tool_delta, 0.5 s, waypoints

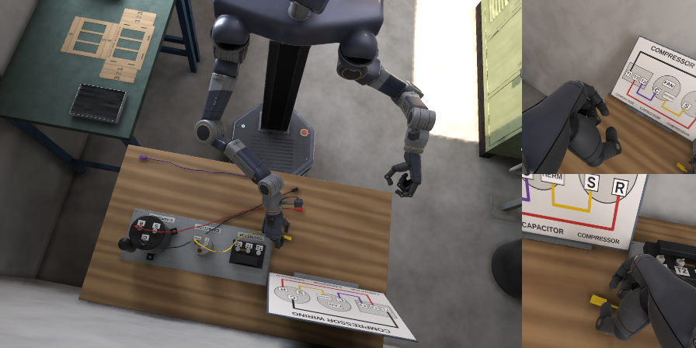R 154 1336 208, 44 88 -16, -35 0 -94, 13, tips 17 27 107, 18 67 108, 6 44 74, -10 40 66, -21 39 59. L 475 1097 325, -62 64 -45, -59 -1 80, 9, tips 17 -29 107, 18 -64 107, 7 -43 74, -10 -40 66, -21 -39 59. Base. Camera 1360, 5 95 32, 100 -5 0

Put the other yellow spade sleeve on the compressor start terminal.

R496498524500500498499t500500500i500500500m500500500r500500500l500500500 L500500500500500500501t500500500i500500500m500500500r500500500l501500500 B500500500
